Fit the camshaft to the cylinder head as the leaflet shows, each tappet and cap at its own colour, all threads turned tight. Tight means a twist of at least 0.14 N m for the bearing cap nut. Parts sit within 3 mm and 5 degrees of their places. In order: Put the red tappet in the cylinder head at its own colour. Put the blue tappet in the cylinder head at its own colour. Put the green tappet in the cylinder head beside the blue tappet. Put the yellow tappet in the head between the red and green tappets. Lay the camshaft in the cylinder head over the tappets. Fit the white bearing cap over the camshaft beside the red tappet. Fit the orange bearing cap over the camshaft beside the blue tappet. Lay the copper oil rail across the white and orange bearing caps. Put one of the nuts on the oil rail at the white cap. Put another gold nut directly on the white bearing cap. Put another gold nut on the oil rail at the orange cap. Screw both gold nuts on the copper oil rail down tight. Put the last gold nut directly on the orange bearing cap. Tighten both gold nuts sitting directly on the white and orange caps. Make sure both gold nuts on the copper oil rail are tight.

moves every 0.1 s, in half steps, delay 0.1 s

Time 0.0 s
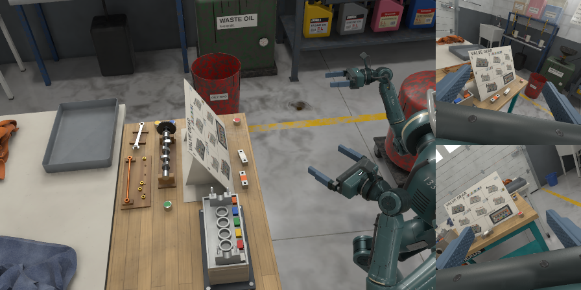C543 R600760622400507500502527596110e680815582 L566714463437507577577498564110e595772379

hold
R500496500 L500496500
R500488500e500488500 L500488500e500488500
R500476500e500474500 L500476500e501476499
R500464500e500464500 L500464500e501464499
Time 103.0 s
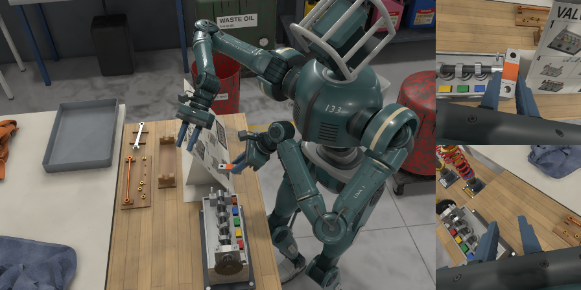C543 R464733496462564434413500550030e480695607 L502752490433574502503500600022e567746429

L458544485500482500500e494500506
L465546503500488500500
L481530507
L494510503
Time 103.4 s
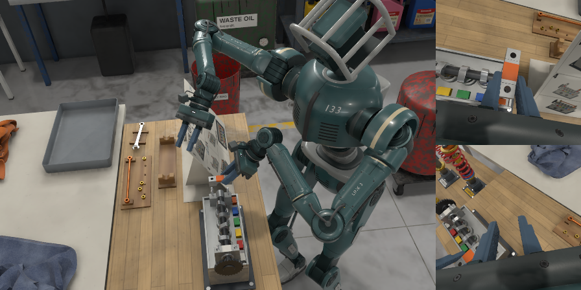C543 R464733496462564434413500550030e480695607 L493762488434575493490500600022e566747431

hold
hold
hold
L503504500500498503500
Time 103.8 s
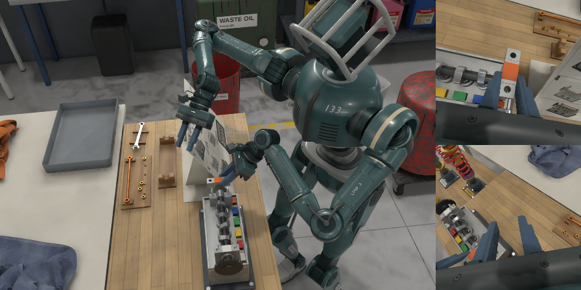C543 R464733496462564434413500550030e480695607 L493762488434575493490500600022e566747431

L506510500500498506500
L504518499
L501522499
L500524500
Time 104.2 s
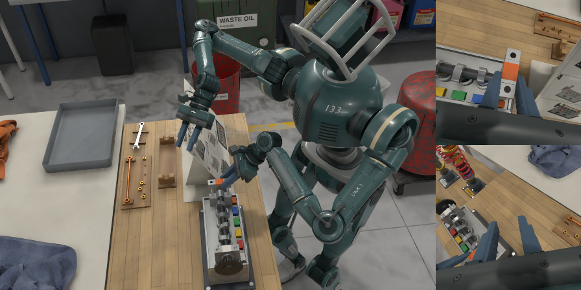C543 R464733496462564434413500550030e480695607 L494765488432573493490500599022e568750431

L500522500
L500514500
hold
hold
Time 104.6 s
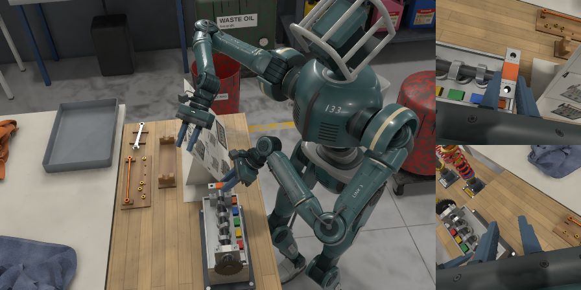C543 R464733496462564434413500550030e480695607 L494769488432573493490500599022e569751431

hold
L500514500
L500528500
L499532499
L499528499
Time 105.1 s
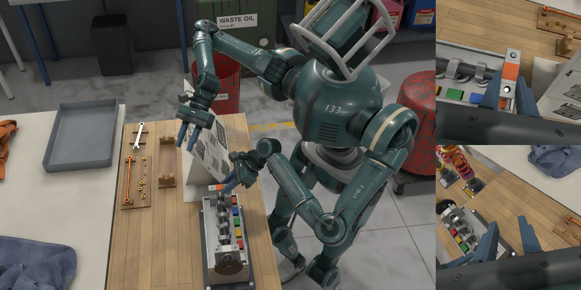C543 R464733496462564434413500550030e480695607 L494772488432573493490500599022e570752431

L500518500
hold
hold
L500502500500500500510
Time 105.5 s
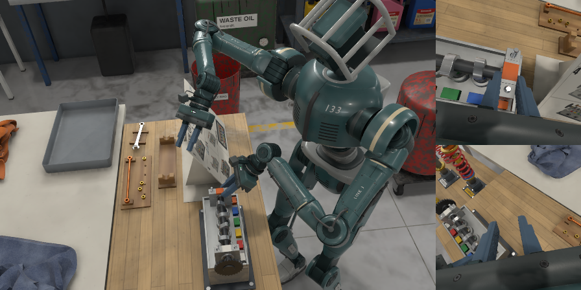C543 R464733496462564434413500550030e480695607 L494775488432573493490500599022e571754431

L500502500500500500508
hold
hold
hold
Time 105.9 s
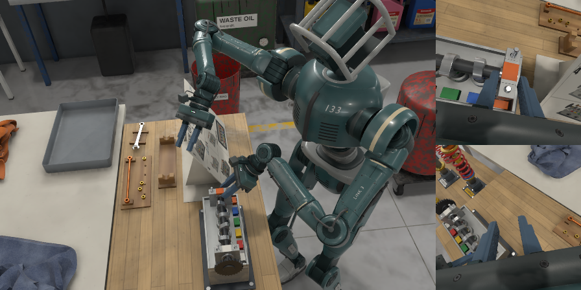C543 R464733496462564434413500550030e480695607 L494776488432573493490500599030e572754431

hold
R470494506508496500520 L503484500
R439486511516492499500 L507468502
R416484516520490501500 L510456502
R408490519521490502500 L509452495
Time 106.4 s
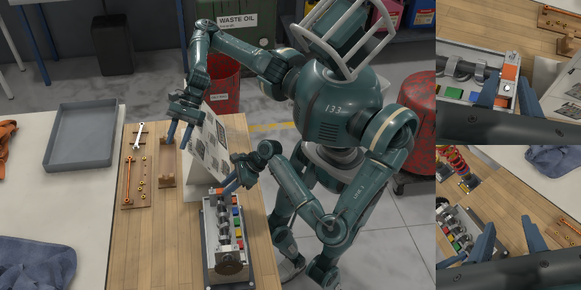C543 R453731498465571438411496546049e480694606 L495770488432573493490500599030e570752430

R399494521525488504500 L500448462499498501500
R396500521528488504500 L491450426500494503500
R399514519530486502500e483474453 L486450406500494503500
R405528519530486505500e482478449 L487450405500494503500
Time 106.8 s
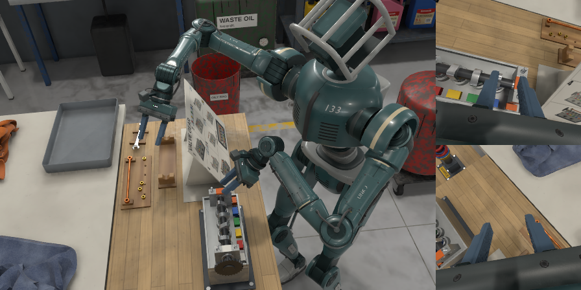C543 R433731503469580449408488537050e478692602 L494760477431572491487500599030e571748426

R416552519530486508500e480492450 L487450408500494503500
R432576518530486508500 L488448406500492503500
R453594514530486508500e479524457 L495448405498492504500
R469602510528488509500 L507448405498492504500
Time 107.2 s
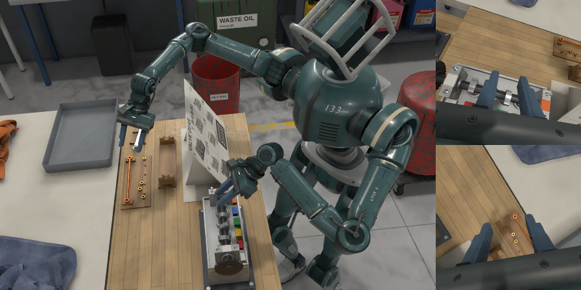C543 R417743507470589464405478523050e473690591 L491749457430571487482500598030e578741417

R477604508525488509500 L521450409498494504500
R481604507525488509500 L532448412500494506500
R481604507524488508500e483540459 L546452418500494503500
R480606508524488508500 L557454421500492503500
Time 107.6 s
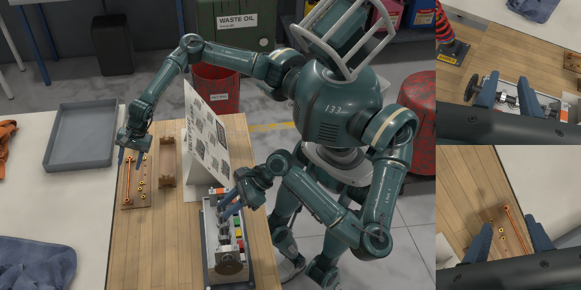C543 R411769509467593481405468507050e468698580 L498737435429568483477500597030e592734407

R481604509524490508500 L563458424498492504500
R481596507522490509500 L567462428498492504500
R484578504518490508500e494546464 L575470434500494503500
R489560505513492505500 L582482441499494501500
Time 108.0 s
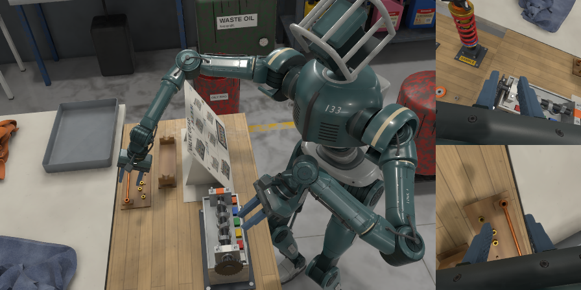C543 R408788510464593493407463495050e466705572 L510730421428566479472500596030e605731403

R496532504507496502500 L590502456497492503500
R497508500 L591518471498492504500
L581522481500494503500
L561518489499496501500
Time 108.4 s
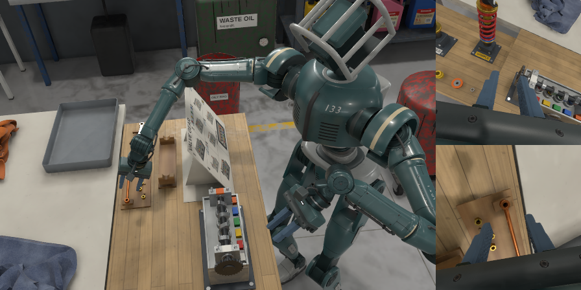C543 R407794511463593496408463491050e466710568 L529731412428564475467500594030e629729403

L531512495
R500500500
hold
L499500499
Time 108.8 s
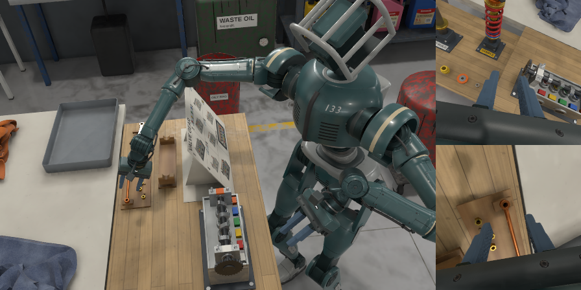C543 R407794511463593496408463491050e466710568 L535733411428564474466500594030e641726405

hold
hold
R492516521500500500474
R486532543
R483540555
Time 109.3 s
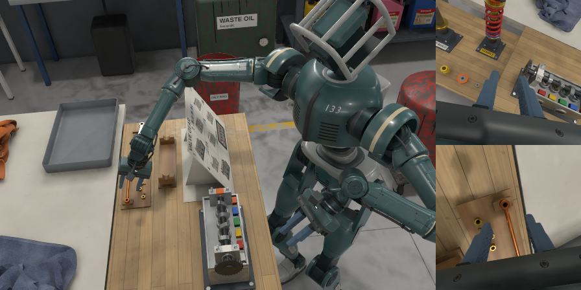C543 R406795512463593496408463491047e466711569 L535733411428564474466500594030e641726405

R485538548500498500500
R485534528
R487532510
R489530497
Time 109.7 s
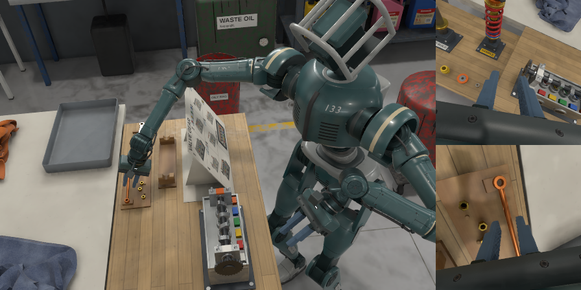C543 R403803522463593496408463490024e466715573 L535733411428564474466500594030e641726405

R490528495
R493516498
hold
R500500500
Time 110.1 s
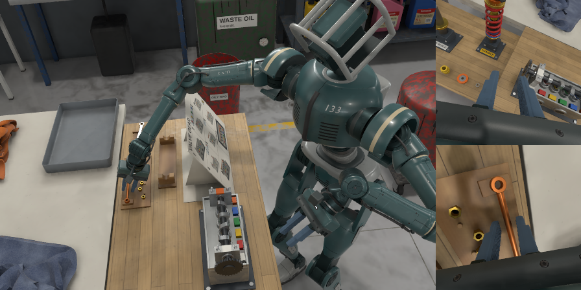C543 R401808522463593496408463490024e466719569 L535733411428564474466500594030e641726405

hold
R500502500500500500476
hold
hold
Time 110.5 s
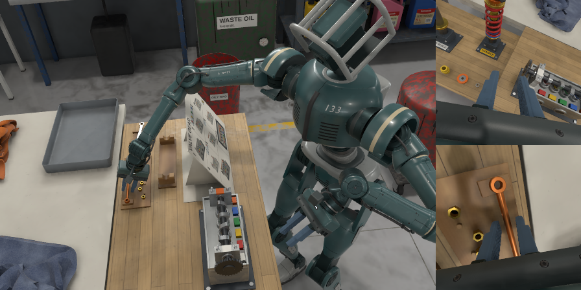C543 R400809522463593496408463490019e466719569 L535733411428564474466500594030e641726405

hold
hold
hold
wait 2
R500480500
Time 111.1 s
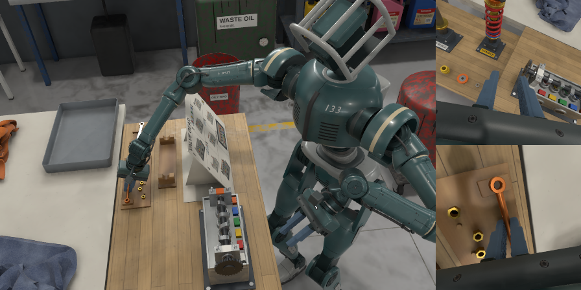C543 R400808522463593496408463490008e466719569 L535733411428564474466500594030e641726405

R502460496
R508452462
R516456424
R521456403
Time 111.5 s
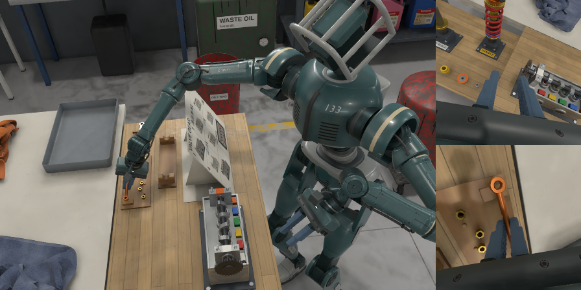C543 R402801516463593496408463490008e466716570 L535733412428564474466500594030e641726405

R521456403
R522454404e505480429
R522456404 Le504494499
R522456402
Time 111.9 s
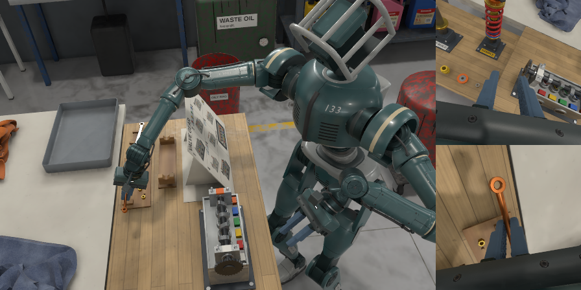C543 R406791496463593496408463490008e466712556 L535733411428564474466500594030e641726405

R524456403
R528456407
R535456409
R547456416500500503500
